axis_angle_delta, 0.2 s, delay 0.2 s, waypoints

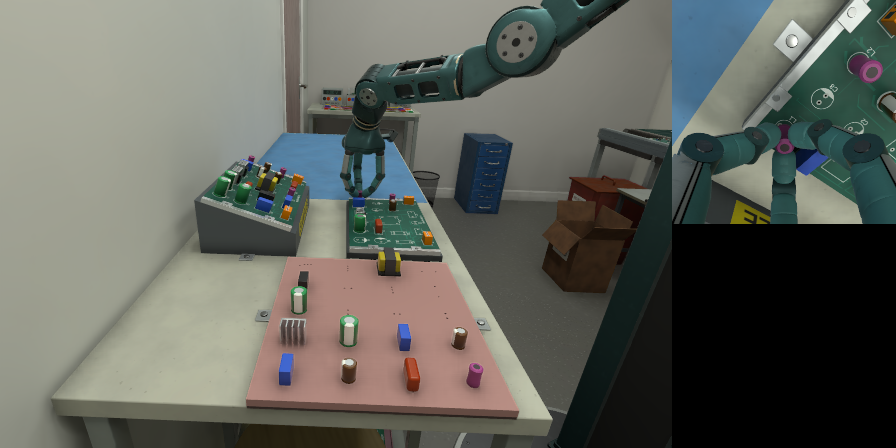R 297 -507 822, 2 1 -100, 26 96 1, 9, tips 0 -12 152, 11 6 152, -12 7 152. Base. Camera 696 234 1100, -38 -83 -40, -91 41 3

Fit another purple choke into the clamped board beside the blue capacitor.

position: -0.1 0.0 -0.6; gripper: 0.0; thumb: 0.0 0.8 -0.4; index: -1.0 -0.6 -0.6; middle: 1.0 -0.5 -0.5
base: 0.0 0.0 0.0
